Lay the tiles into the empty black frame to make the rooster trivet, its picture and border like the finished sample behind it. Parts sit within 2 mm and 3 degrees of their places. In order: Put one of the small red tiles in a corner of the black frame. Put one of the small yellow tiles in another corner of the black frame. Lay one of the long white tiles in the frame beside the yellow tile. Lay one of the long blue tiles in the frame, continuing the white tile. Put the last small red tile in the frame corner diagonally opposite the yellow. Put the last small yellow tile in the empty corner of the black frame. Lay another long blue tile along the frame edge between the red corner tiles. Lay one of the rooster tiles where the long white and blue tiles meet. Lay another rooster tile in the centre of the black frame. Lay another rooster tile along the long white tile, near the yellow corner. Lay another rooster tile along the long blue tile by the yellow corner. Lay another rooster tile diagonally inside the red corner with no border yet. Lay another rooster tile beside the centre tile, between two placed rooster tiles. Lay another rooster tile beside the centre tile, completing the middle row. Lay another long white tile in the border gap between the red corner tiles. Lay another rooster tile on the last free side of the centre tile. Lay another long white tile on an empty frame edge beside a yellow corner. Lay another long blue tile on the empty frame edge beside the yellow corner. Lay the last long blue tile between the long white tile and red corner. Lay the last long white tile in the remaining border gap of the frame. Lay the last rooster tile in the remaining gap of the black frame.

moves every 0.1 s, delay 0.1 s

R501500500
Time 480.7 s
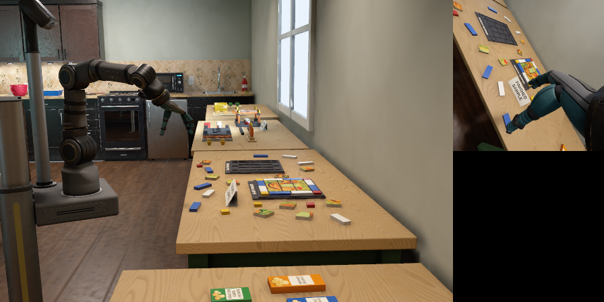C511 R456557636500600500591500541081t513490603i518589604m503590605e366511661

R501503500
R501510500e500509500
R501519500e500518500
R500526500e500525500
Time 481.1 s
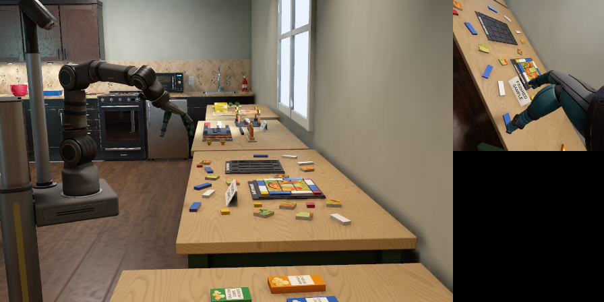C511 R457559636500600500591500541081t513490603i518589604m503590605e366512661

R500529500e500526500
R501527500e500526500
R501522500e500526500
Re500518500
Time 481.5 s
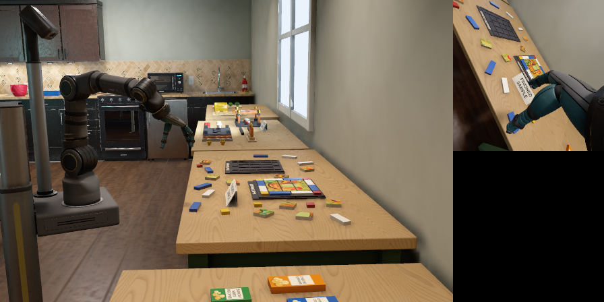C511 R456569636500600500591500541081t513490603i518589604m503590605e366520661

hold
hold
hold
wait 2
B504497496
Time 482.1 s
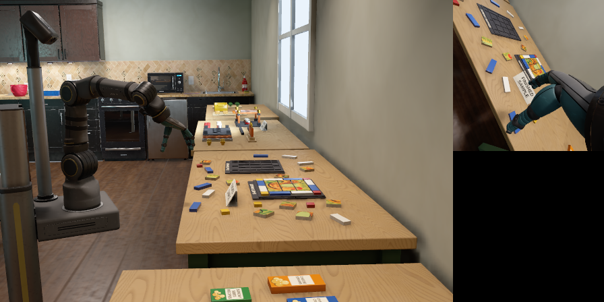C511 R456571636500600500591500541081t513490603i518589604m503590605e366525661

B513491489
B523484480
R504502500 B532478472
B539473465
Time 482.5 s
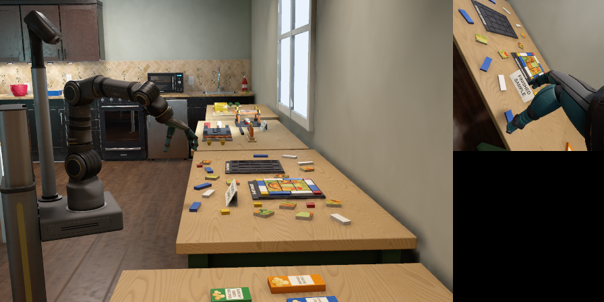C511 R460571633500600500592500539081t513490603i518589604m503590605e372525660

B546468460
B550464456
B553462453
B554461452
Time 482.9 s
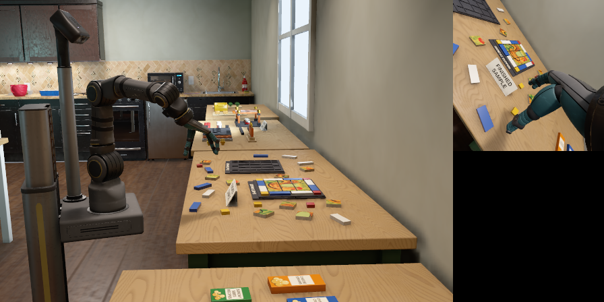C511 R481571615500600500596500528081t513490603i518589604m503590605e395525653

B553462452
B550464455
B545467459
B539472465
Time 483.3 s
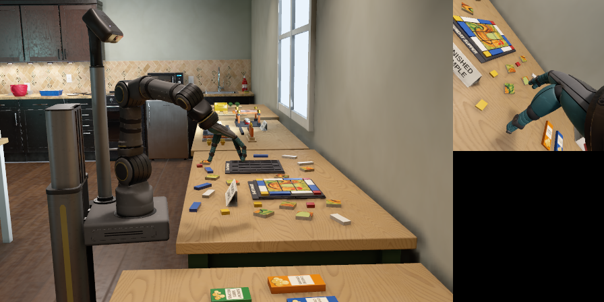C511 R501571590500600500599500514081t513490603i518589604m503590605e421525640

B532478472
B523484480
B513491488
hold
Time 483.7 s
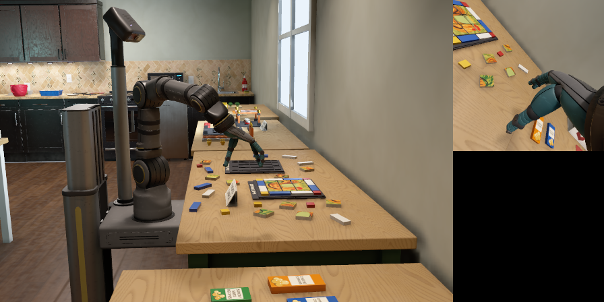C511 R511572573500600500600500505081t513490603i518589604m503590605e436525630

hold
hold
hold
hold
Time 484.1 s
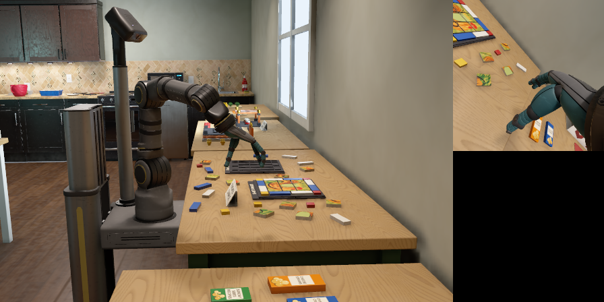C511 R511571572500600500600500504081t513490603i518589604m503590605e437525630

hold
Ri499500500m500489500
Ri497500500m500467492
Ri496500500m501452473
Ri496500500m502460461
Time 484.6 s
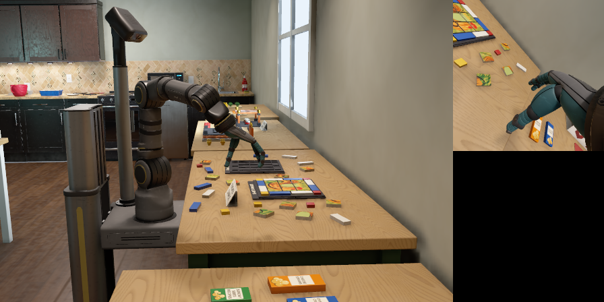C511 R511571572500600500600500504080t513490603i517589604m503576605e437525630

Rm502480466
hold
Rm500499493
hold
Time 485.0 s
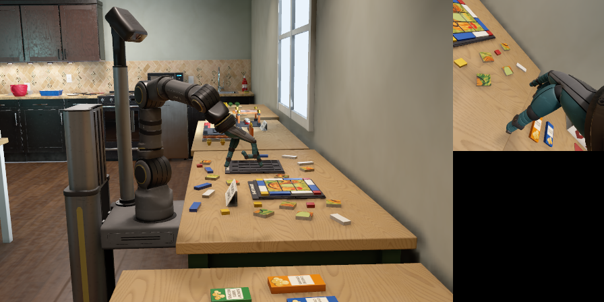C511 R511571572500600500600500504060t513489603i513588604m505537565e437525630

R503501501500501500500t500504501i500495501
R508504503501505500500t500508500i500490497
R516508507502511500500t500511496i500488491
R527514513503518500500t500513490i500491489
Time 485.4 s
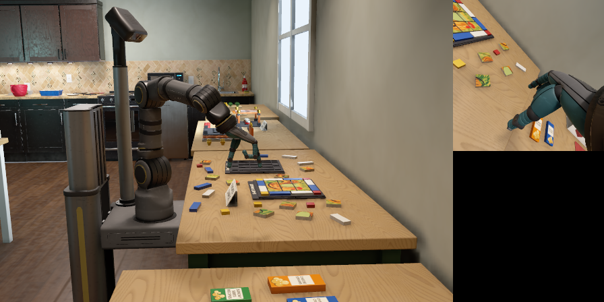C511 R513572573500600501600500501050t513495604i513578605m505537562e437525630

R538519519503525500500t500512487i500491488
R548524526504531499500t500511490i500490493
R553527531504535498500t501511495i501490497
R555528535505538497500t500504499i500499499
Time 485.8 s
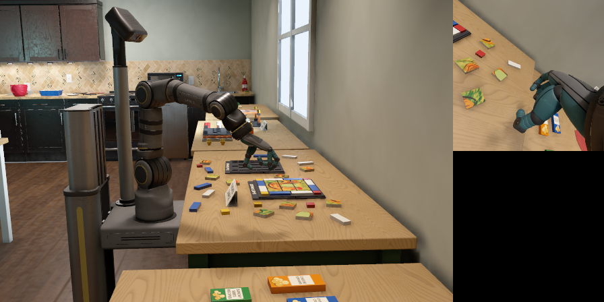C511 R526579580501600505595501470028t513511592i513566592m505537562e438525630

R553529539505538497500t500510497i501491497m500500498
R551528541504538496500t500502499i500498500m501500500
R548530543503538495500t500502500m500500501
R545534543503539494500t501500500i500498500m500500501
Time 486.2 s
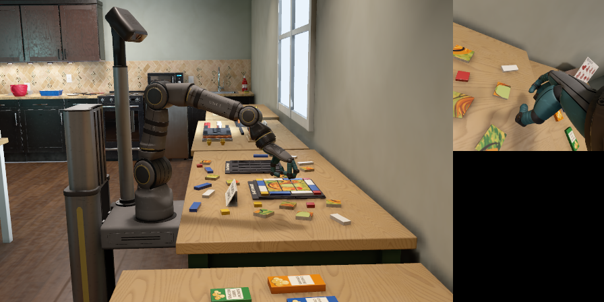C511 R544590594506599509572502431017t513518590i514560591m505537562e446526628

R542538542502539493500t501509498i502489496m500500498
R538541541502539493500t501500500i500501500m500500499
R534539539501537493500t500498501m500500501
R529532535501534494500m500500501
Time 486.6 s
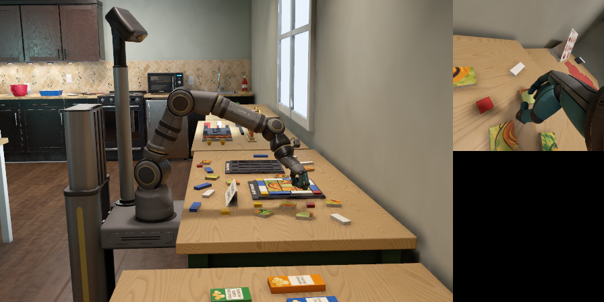C511 R559603609517598507534501406013t514521590i515556590m505537561e463531627

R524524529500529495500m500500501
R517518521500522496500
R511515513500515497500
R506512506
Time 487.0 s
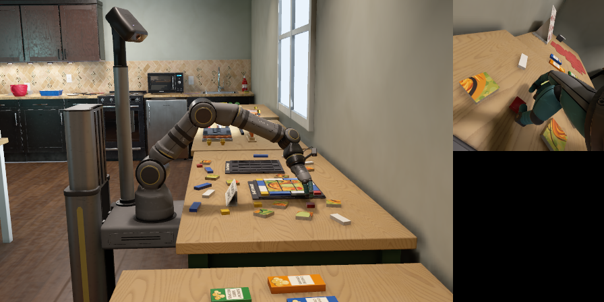C511 R568612618523597500501500400018t514518591i514561591m505537562e479541632

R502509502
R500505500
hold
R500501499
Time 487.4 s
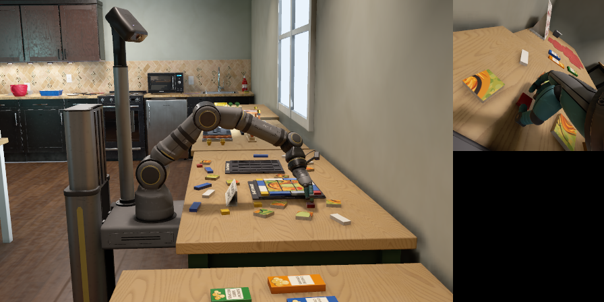C511 R568615619524597499497500400018t514518591i514561591m505537562e482544634

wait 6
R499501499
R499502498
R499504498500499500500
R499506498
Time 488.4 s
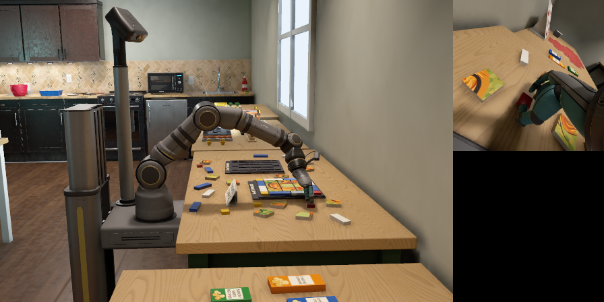C511 R568615619524597499497500400018t514518591i514561591m505537562e482544634

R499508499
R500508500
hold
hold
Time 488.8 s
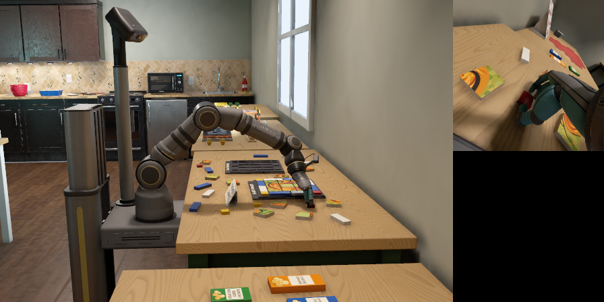C511 R568618619524597499498500400018t514518591i514561591m505537562e483544634

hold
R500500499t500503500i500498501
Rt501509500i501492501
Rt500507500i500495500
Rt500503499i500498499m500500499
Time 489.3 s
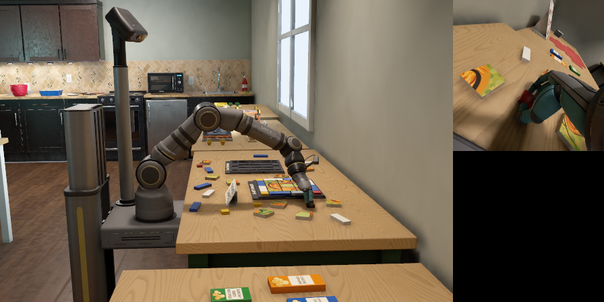C511 R568618619524597499498500400012t514522591i514557592m505537562e483544634

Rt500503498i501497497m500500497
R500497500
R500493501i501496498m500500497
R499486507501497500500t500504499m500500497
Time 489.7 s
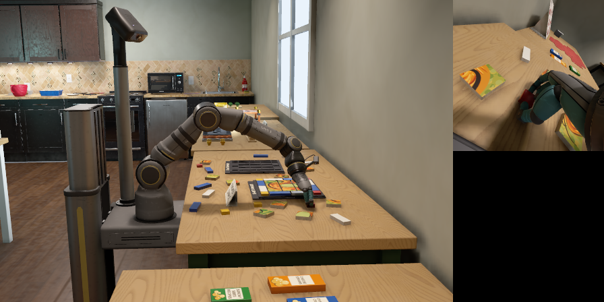C511 R568618619524597499498500400012t514522590i515557591m505537560e483544634

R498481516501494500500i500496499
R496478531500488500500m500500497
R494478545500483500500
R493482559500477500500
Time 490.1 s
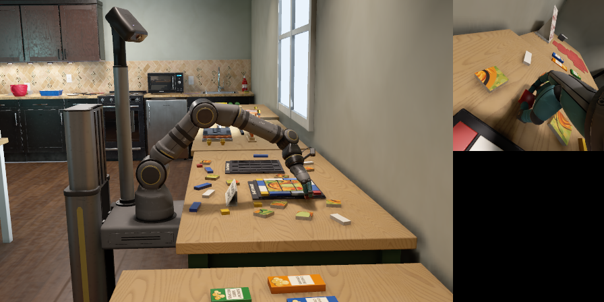C511 R567612626524597502507500400012t514522590i514557591m505537556e480542635

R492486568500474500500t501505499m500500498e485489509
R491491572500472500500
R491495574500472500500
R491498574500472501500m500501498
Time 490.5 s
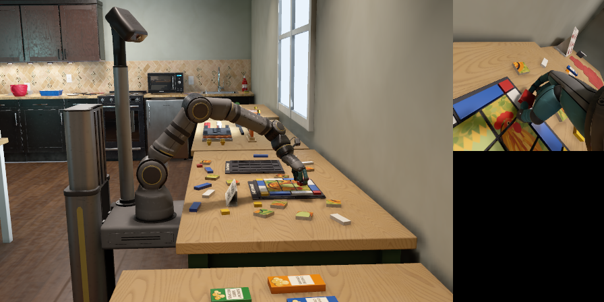C511 R565607650523597509538500407012t514523591i514557591m505537554e474537638

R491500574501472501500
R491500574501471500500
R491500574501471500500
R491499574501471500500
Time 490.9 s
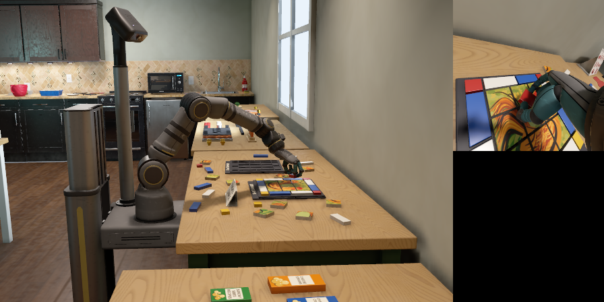C511 R561607677518597516567500426012t514523591i514557591m505538553e473537643

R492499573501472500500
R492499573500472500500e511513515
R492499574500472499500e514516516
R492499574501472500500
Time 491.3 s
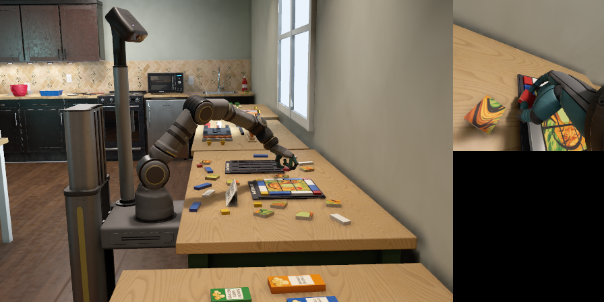C511 R558607703511597521588500453012t514523591i514557591m505538553e475540648

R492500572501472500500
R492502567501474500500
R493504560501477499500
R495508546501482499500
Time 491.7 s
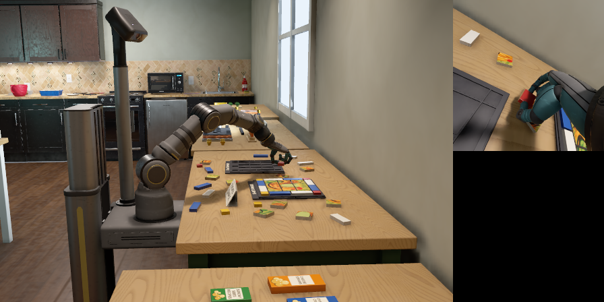C511 R555607729503597523599501484012t514523591i514557591m505538553e480548656

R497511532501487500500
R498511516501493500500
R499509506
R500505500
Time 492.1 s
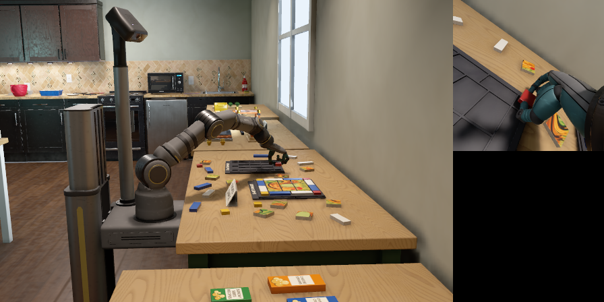C511 R554611740500597524600500499012t514523591i514557591m505538553e483555662

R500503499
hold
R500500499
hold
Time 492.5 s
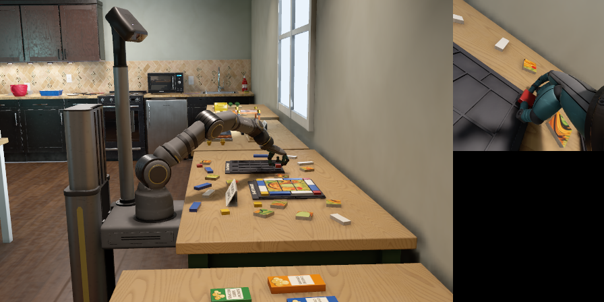C511 R554612740500597525600500499012t514523591i514557591m505538553e483555662

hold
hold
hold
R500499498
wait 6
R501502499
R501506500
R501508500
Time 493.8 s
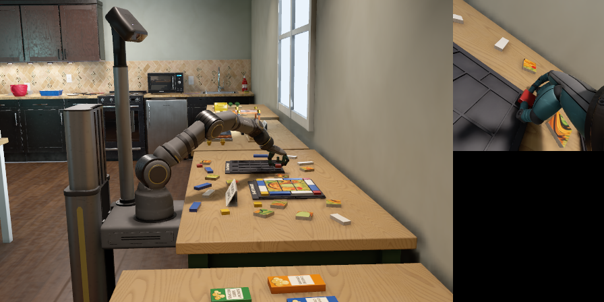C511 R554613740500597525600500499012t514523591i514557591m505538553e483555662

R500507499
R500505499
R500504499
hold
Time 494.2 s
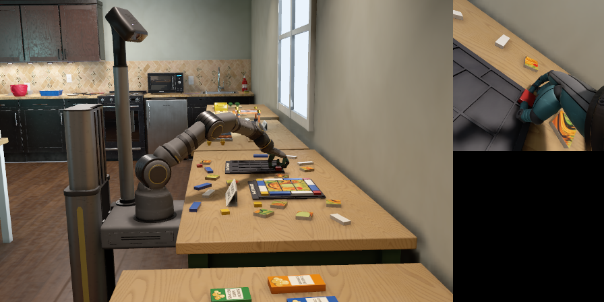C511 R554615740500597524600500499012t514523591i514557591m505538553e483556662

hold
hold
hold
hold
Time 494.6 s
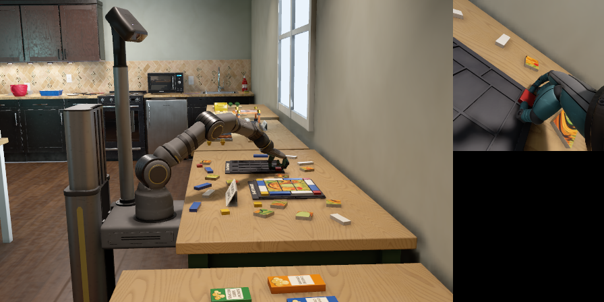C511 R554616740500597525600500499012t514523591i514557591m505538553e483556662

R500500499t500502499i500498500
Rt500499500i500499500
R500499499i500501500
R500496499t500498500i500502500
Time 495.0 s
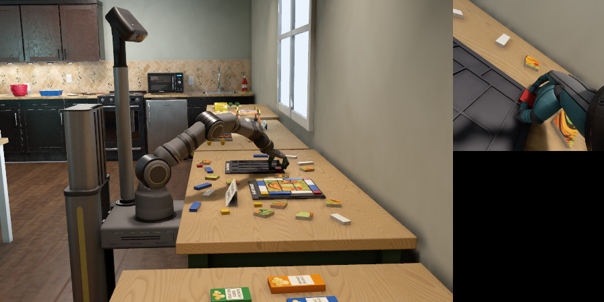C511 R554616740500597525600500499013t514522591i514558592m505538553e483556662

R500490499t500498500i500503499
R500485498t500497500
R499480491500497500500i500501500m500499502
R497478482500494500500m500499506
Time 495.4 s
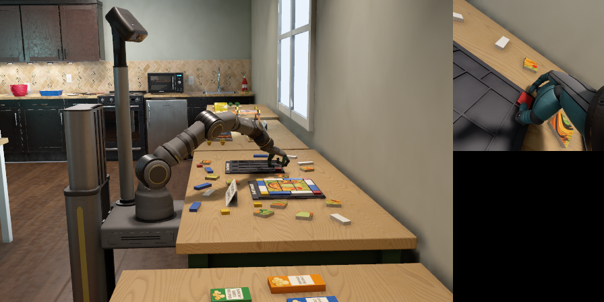C511 R554613740500597525600500499017t514519591i514560591m505538553e483555662

R493482467500488500500m500498506
R489488454500482500500m500499506e494469449
R486494441500477500500m500500504
R484497432500473500500m500501503
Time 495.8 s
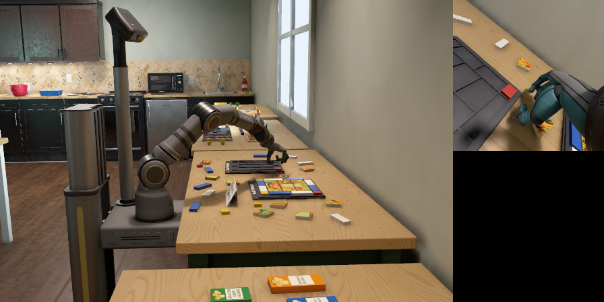C511 R551607728496597524599500515017t514518591i514560591m505536560e481547651

R483500427500472501500
R482501425500471501500e492497421
R482500426500471501500m500500501e495512417
R483498426500470500500e495524415
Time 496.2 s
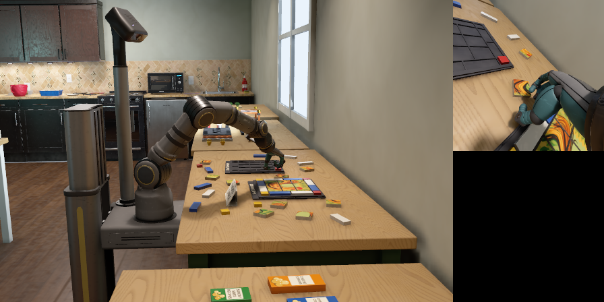C511 R545608703488597521588501547018t514518591i514560591m505537562e477540627

R483497426501470500500e493534419
R483497425501470500500e489540427
R483497425501470501500e486543437
R483498425500471501500e485543448
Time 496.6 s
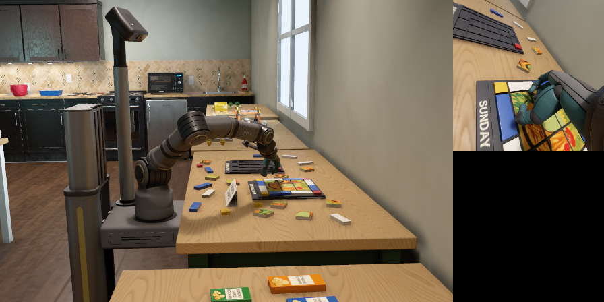C511 R538607677482597516567500574018t514518591i514560591m505536562e474549599

R482499426500471501500
R482500426500470501500
R482500426500470501500
R483501427500471501500
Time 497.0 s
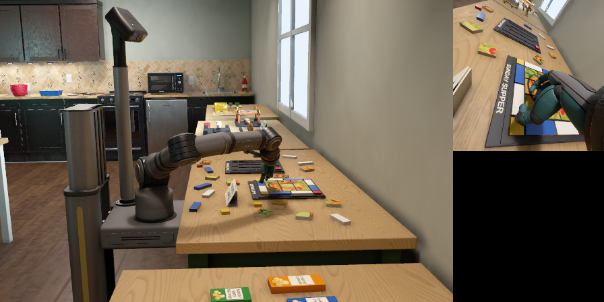C511 R531607651478597509537500593018t514518591i514560591m505536562e468563583

R484505432500473501500
R485510440500476501500e496520490
R489514453500481501500
R492515467500486501500
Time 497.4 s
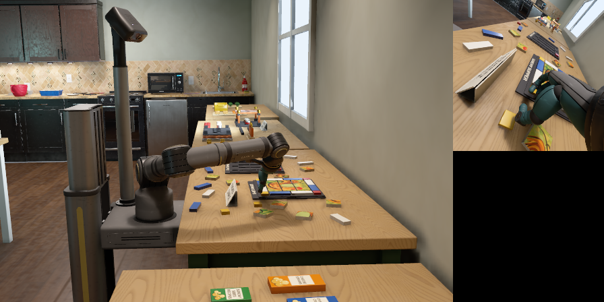C511 R526609628477597502507500600018t514518591i514560591m505536562e464570577

R496513482
R498510492
R500507498
hold
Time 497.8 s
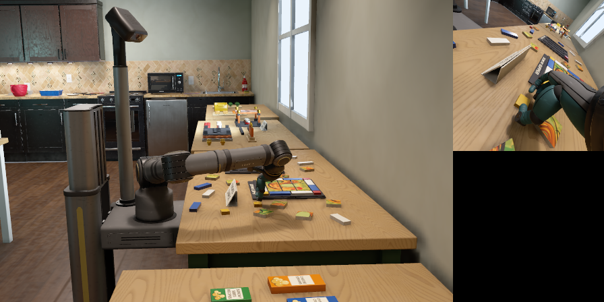C511 R524613622476597500497499600018t514518591i514560591m505536562e464574575

R501502500
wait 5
R500500501
hold
R500500501
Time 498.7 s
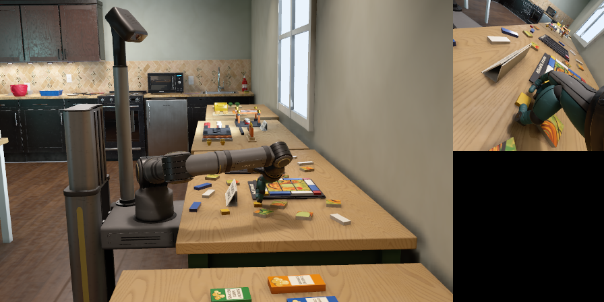C511 R524614622476597500497500600018t514518591i514560591m505536562e464574575

hold
hold
R500502501500498500500
R500505502500497500500
R500507502500497500500
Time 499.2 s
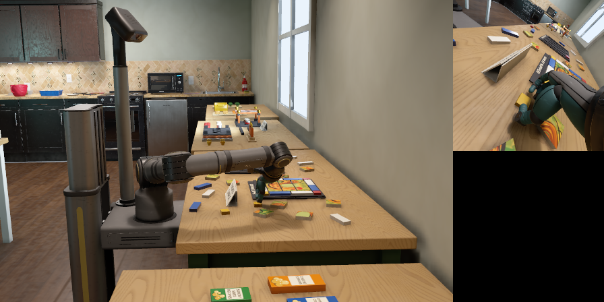C511 R524615622476597499496500600018t514518591i514560591m505536562e464574575

R500508501
R500508500
R500508500
R500506500
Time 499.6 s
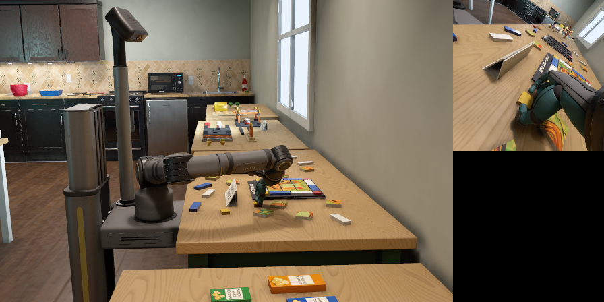C511 R524618622476597499494500600018t514518591i514560591m505536562e465575576

hold
hold
hold
Rt500503500i500497500
Rt501509499i501492500
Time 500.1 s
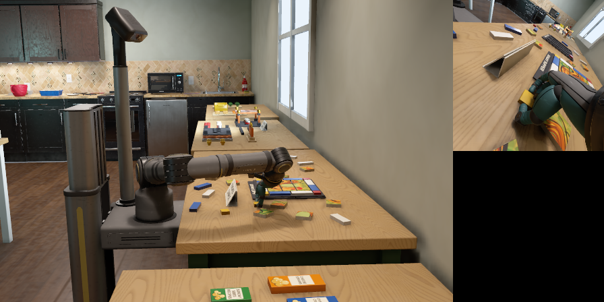C511 R524619622476597499494500600018t514518591i514560591m505536562e465576575

Rt500505500i500497500
Rt500502499i500498499m500500499
R500499500t500503498i501497498m500500497
R500497500
R500493501t500504499i500496499m500500497
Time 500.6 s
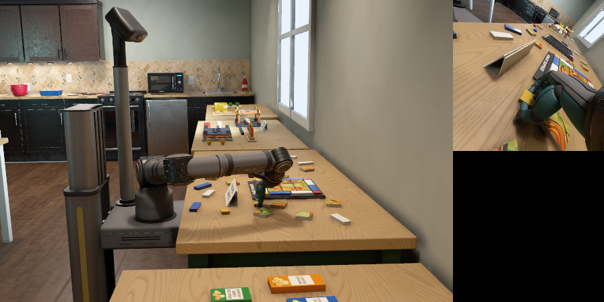C511 R524619622476597499494500600012t514522590i514557591m505537561e465576575

R499487507i500495499m500500497
R498481516t500504499
R496478531m500500497
R494478545500501500500e508489508
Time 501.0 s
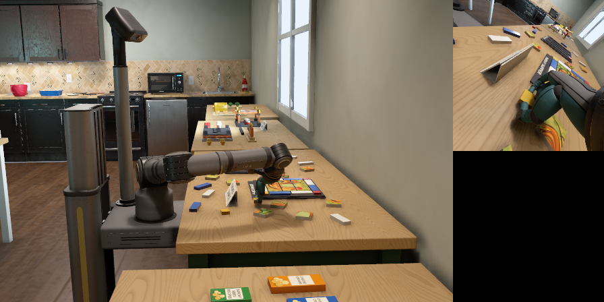C511 R524615625476597499494500600012t514522590i514557592m505537558e465574576

R492482558e512490510
R490486567m500500498e516489514
R489491571500501500500e520490517
R489496573500502500500e522489521
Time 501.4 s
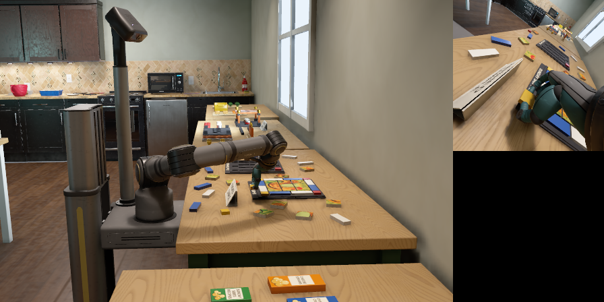C511 R521608643476597499495500600012t514522590i514557592m505537555e469570580

R489498573t501505499m500501498
R490500573501502500500
R490500573
R490500573
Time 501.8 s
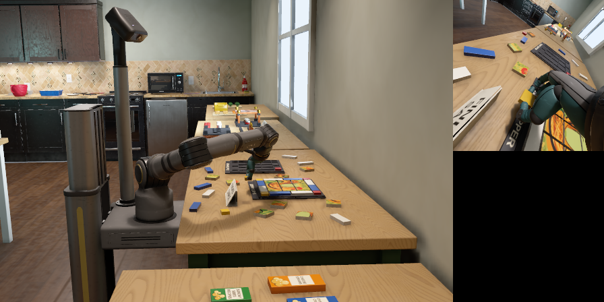C511 R517607669476597498497501600012t514522591i514557592m505537553e477565588

R489500573501501500500e527492541
R489500573501502500500e526494545
R489500573
R490499573
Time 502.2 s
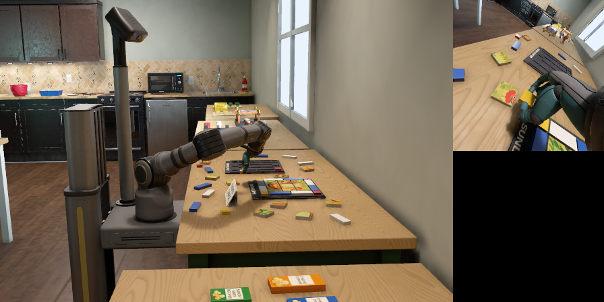C511 R514607694475597499498501600012t515522591i514557592m505538553e487562603

R490499573501502499500
R490500572
R491502567
R492505559e507507552
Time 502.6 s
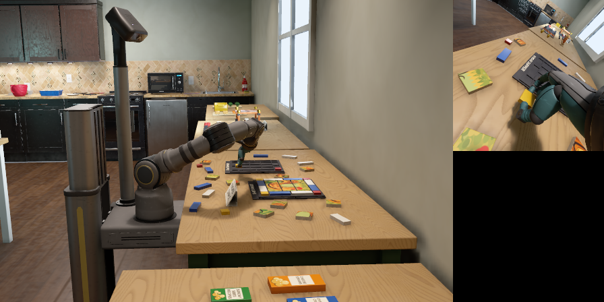C511 R510607720475597500499500600012t515522591i514557592m505538553e493560622

R494509545e505510540
R496512531
R499511517
R500509507500501500500
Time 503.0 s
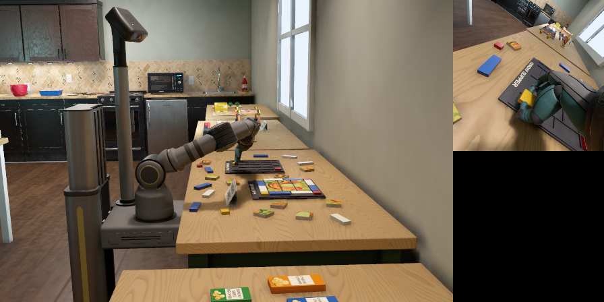C511 R507610738475597500500500600012t515522591i514557592m505538553e495563638

R501506501
hold
hold
R500500499
